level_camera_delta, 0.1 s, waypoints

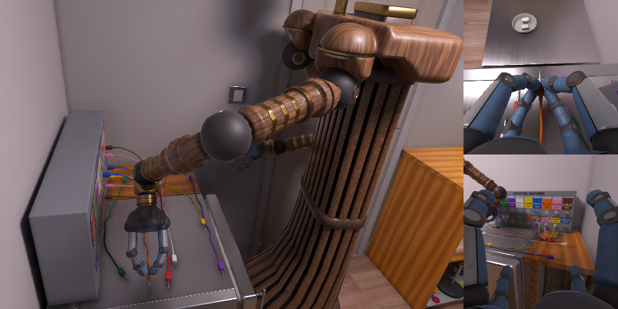R 66 654 1359, -84 -17 -52, -48 68 56, 195, tips 0 -110 179, 109 0 179, 0 109 179, -109 0 179. L -162 733 683, 17 69 -70, -57 -51 -65, 14, tips 0 16 175, 14 0 174, 3 -18 176, -18 3 176. Base. Camera 810, 4 45 89, 100 -10 0

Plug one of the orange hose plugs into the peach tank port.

R500500500500500501500t500500500i500500500m500500500r500500500 L500496500500500500487t500500500i500500500m497505497r505497497 B500500500
